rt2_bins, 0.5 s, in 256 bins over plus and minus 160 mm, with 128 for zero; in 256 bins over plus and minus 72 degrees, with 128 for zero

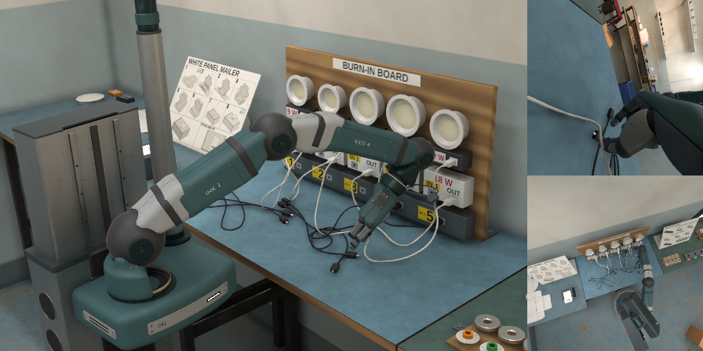R 259 462 48, -46 -6 -88, 13 -99 0, 14, tips 15 26 124, 16 67 126, 7 43 74. Base. Camera 1129 -686 802, -66 65 -38, 71 70 -5

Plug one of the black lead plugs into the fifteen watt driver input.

0 120 126 116 128 128 129 217 128 128 128 128 128 128 128 128 128 128 128 128
